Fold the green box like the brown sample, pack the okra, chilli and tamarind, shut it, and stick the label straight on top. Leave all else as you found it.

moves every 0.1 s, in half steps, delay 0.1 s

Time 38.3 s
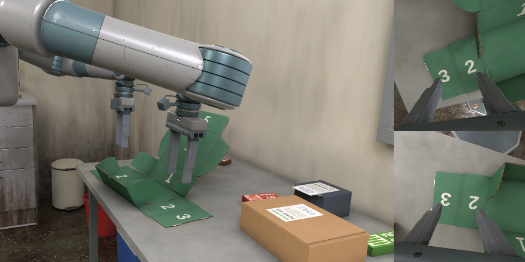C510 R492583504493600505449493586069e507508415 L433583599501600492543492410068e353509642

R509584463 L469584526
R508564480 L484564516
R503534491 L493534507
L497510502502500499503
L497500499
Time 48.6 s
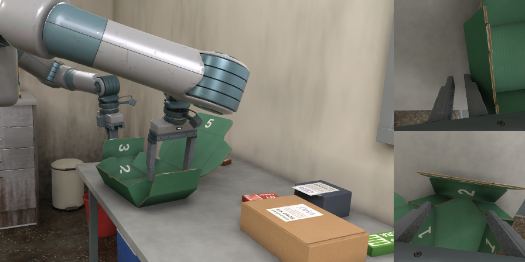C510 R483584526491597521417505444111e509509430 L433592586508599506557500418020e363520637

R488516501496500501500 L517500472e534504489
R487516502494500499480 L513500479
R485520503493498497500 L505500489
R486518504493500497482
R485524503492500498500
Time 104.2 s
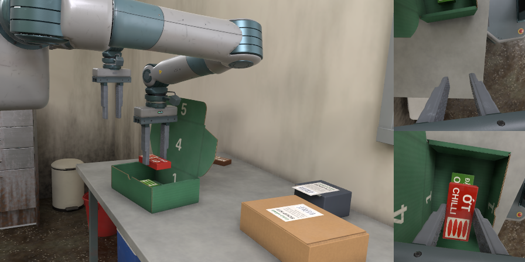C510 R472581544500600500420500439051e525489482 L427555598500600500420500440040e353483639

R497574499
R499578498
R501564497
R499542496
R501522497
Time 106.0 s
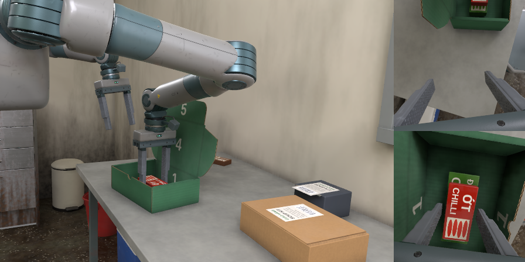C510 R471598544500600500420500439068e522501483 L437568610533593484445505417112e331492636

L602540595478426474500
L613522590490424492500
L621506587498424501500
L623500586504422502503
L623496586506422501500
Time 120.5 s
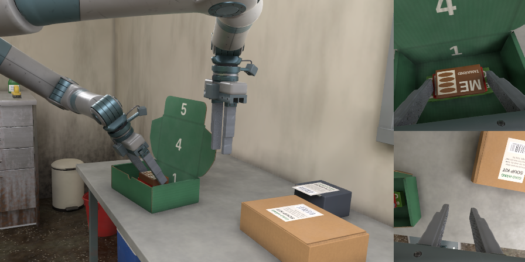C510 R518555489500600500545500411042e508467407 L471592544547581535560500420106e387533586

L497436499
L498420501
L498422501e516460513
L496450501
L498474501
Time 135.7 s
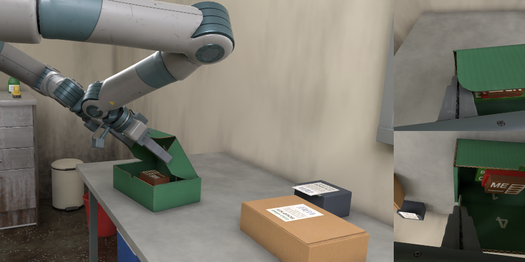C510 R484570519563564544445496584002e504485450 L451570563560564548564496424002e366523603

R497498499500500500512
hold
R499498498499498498508
R493490493499496498500
R483480485
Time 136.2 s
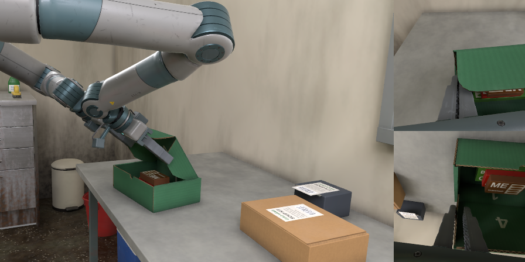C510 R484570519563564544444497583015e504485450 L451570563560564548564497424002e366523603

R476472475
R481472467e501484494
R498478461496500505500
R518488452488500515500
R535490452476498528500
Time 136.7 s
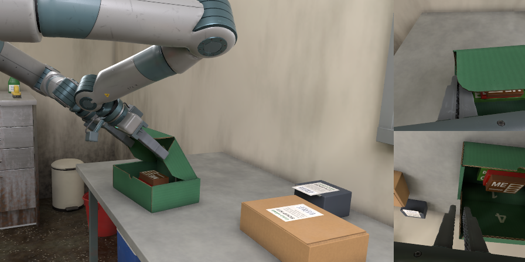C510 R482565511560568543444497583015e506480445 L450570563560564547564496423002e366523603

R540482456463496539515e514386399
R537466468456482539500e500366411
R524452479453464531500e487366437 L497498499
R516446484453448524515
R507442493456436517500
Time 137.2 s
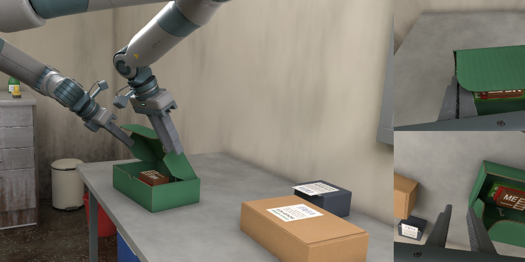C510 R490558504534591524428508569045e506453426 L450570563560564547564496423002e366523603

R500444500460426512500
R493450512462422511511
R486458526467424515500e488478529
R481466539467426519507e508532533
R470476556467424527500e522586550
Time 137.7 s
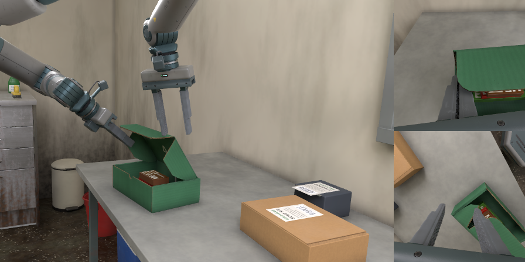C510 R489547508513599510402512515063e502443429 L450570563560565547564496423002e366523603

R463482571468420536500e520614580
R454488589470418544507e501602620
R444494603473418549500
R433508612481428547500
R426528612488448537500
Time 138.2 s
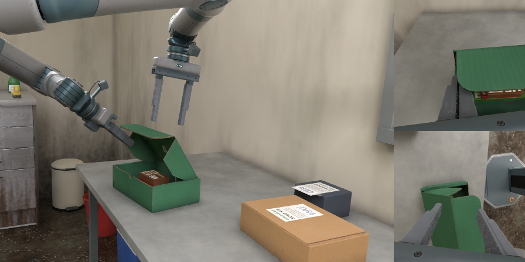C510 R479545529480597485414476456070e501463456 L450570563560565547564496424002e366523603

R433546591495468525500
R446558553499484513500
R466554521501494504497 L499498498500502500512
R482538502
R493520497 L493492493500504500500
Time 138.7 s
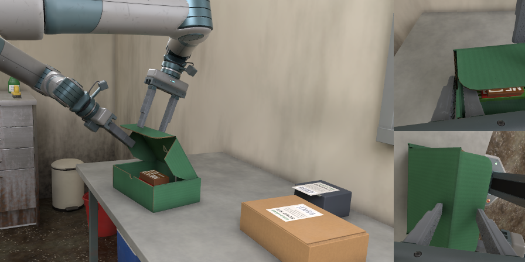C510 R467556542471593479425464444067e494475472 L450570564560564547564497423014e365523603

L483482485
R499502496500500500500 L472474483
R499500496 L466470489e494488506
L463476506498498504500e482476517
L461488528490498514500
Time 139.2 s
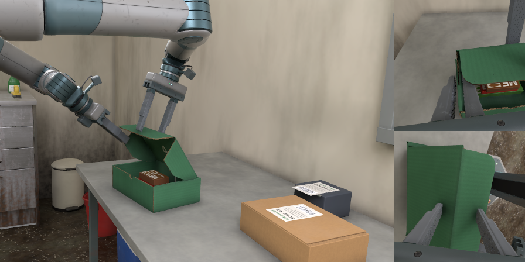C510 R467557542472594479425465444067e494476473 L444566562560565546563497422014e363521605

R497502495501500497500 L467492544483502528500e442450539
R493506493506500494500 L475490556473506542500e441430542
R492510491506500491500 L487488557473520549496
R491512489506500491500 L503494558478542546500e446404538
R492510491506500491503 L512502557483562540497e452410530
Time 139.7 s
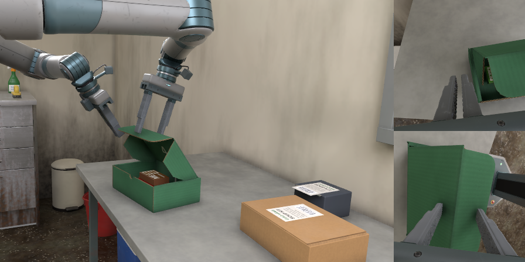C510 R466559541476595482423470443067e495475471 L440565574541587528553502415010e351505614

R492510491507500493500 L521508556488574529500e455428523
R492510491507500493500 L527512552493580519500e470452513
R492510491506500494500 L532518544496582508495e483468507
R493510493504500492500 L539522537498580501500e499478503
R493510493504500492500 L546524529495578496500
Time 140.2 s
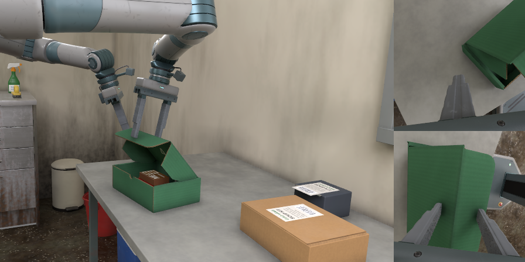C510 R464561540482598487422478442070e496474468 L446568586535594499495501400000e344493617

R493510493506500494500 L553526522496576493500
R494508492506500494500 L562530514493574490500
R494508492506500494500 L572532507491572487500
R494510492506500494500 L578534498490570485500
R493512493506500494500 L592542479488566482500
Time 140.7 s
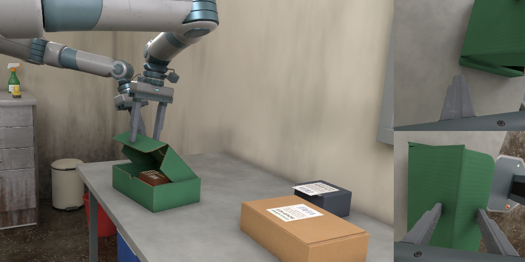C510 R463563539488599491421485441070e497472467 L461576591534590472440497420000e355499614

R493514493506500491500 L603552455489560481500
R493516493508500490500e498494501 L600558426493542486500e617560438
R492516491508500490500 L591556403e606544439
R492514491508500490500 L580552389502506496500e589536443
R492514491508500490503 L572548384e581534441
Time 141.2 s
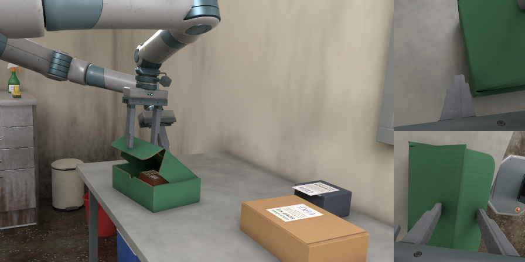C510 R462567538496600497420495440071e497471466 L483588575531585457420499441000e379511602

R493514493508500490500 L558538396e568528447
R493514493508500490500 L543528416e552522456
L523516451e530514473
R498506497502500499503
hold
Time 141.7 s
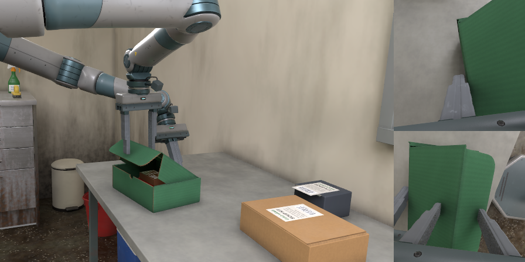C510 R461570537502600502420503440074e497470466 L492595558531585458420500440000e389515594

R499500498
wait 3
L498498497
hold
R498502497501500497500 L495500496
R498504497504498495493 L493500497500498500500
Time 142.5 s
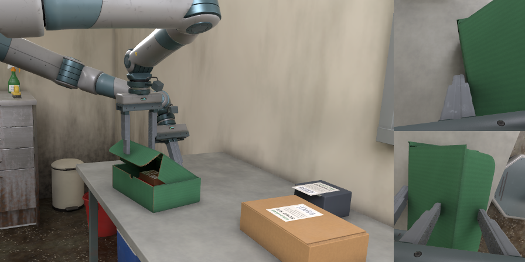C510 R461570537502600502420503440074e497470466 L492595558532585458420500440000e389515594

R501510497512498482500 L493500497
R504516499522500468490
R507518503530500458500
R508516504535500455492
R509516506535500455500
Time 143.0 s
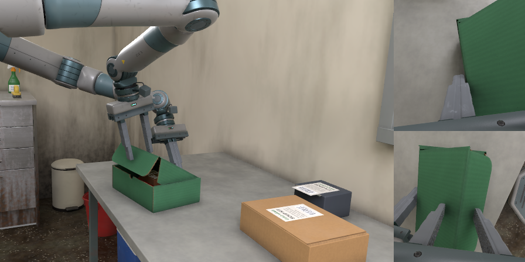C510 R462573537526595519424532443050e495469469 L492595558532585458420500440000e388515595

R507516507533500456500
R503518505524500467500
R498518501515500480500
R493522497508500490497
R491526494
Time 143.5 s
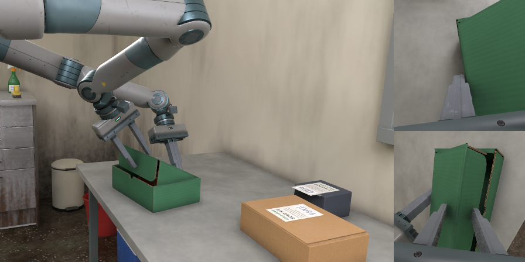C510 R462577537546582534435557450048e492477475 L492595558532585458420500440000e388515595

R493520493
Re498508501
R499502498
hold
hold
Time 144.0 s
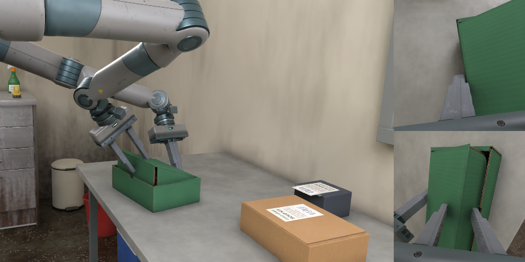C510 R461580537546581535435558451048e491480476 L492595558532585458420500440000e388515595

R494502492487500516512
R487504484475498531520
R483508482468500543500e522470464
R481512482470500544500e518476469
R481518486470500542500e511496481
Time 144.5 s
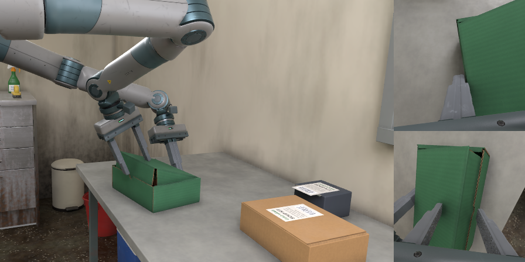C510 R459582534527594520425533443068e494475471 L492595558532585458420500440000e388515595

R485524488472500538504e511512483
R488526493477500530500e504524495
R492526496484500523500e504526495
R495520496490500514500
R498514497494500509500
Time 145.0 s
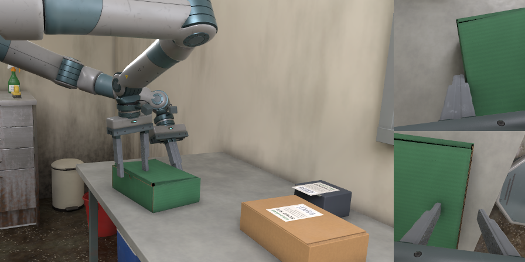C510 R457587533505600504421506439073e496478469 L492595558532585458420500440000e388515595

R498506497
hold
hold
R502468496 L501482512
R514436496499502496494 L501464526
R551420490499508481500 L496440541499498498500
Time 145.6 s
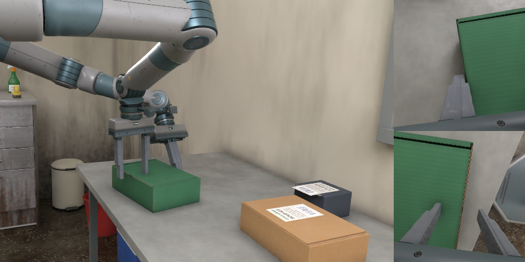C510 R457585533503600502421504439070e496476468 L492594559532585458420500440000e388514595

R590430480498516465495 L490428546502500499500
R620454475500520454500e493440497 L487426549509512496500e496450519
R635474472502522448494 L489432548520528494510e508448512
R641486470502522446500 L493450543529544493508e523456499
R644490471504522445494 L498466537533554492500e531464489
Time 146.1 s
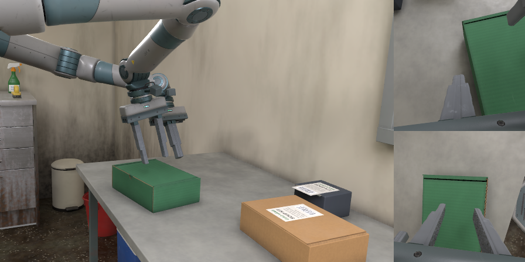C510 R480573528533595500418528450056e495463467 L490579571530587461414507449010e386504600

R644492471508522444500e511532491 L501476531536560493500
R644490471511520445495e520562479 L502482528536562493505
R645492468511518445500e527582465 L502486525534564494500
R645492468513518443494e518572476 L504488524534564497503
R645492468513516443500e509564489 L504490524532564500500
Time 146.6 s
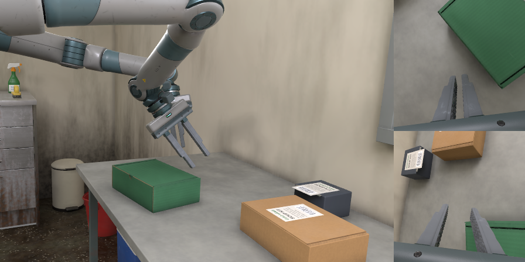C510 R514571522569573498431564466039e499474462 L490574578520595474402520498014e393497597

R644490471514514442495e504552499 L504490524530564502504
R642494472515512444500 L503494522528566503500
R641502473515510447497 L503496522527568504500
R639518477513508455500 L506492523526568507500
R631536480511504466500 L504494521523566509504
